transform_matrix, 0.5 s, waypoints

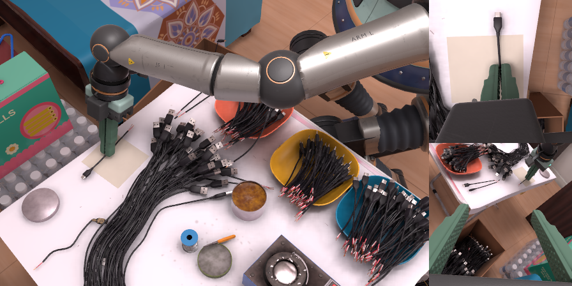R 460 -146 225, 10 87 -49, 93 9 35, 80. L 639 265 18, 19 26 -95, 83 -55 1, 2. Camera 422 748 756, 1 -56 -83, -100 0 -1
right matrix: -0.343 0.934 0.099 0.460 0.493 0.089 0.865 -0.146 0.800 0.345 -0.491 0.225; gripper: 0.080
left matrix: 0.519 0.834 0.189 0.639 0.791 -0.552 0.264 0.265 0.324 0.012 -0.946 0.018; gripper: 0.002

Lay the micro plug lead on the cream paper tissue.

left matrix: 0.519 0.834 0.188 0.639 0.791 -0.552 0.263 0.265 0.323 0.012 -0.946 0.018; gripper: 0.008
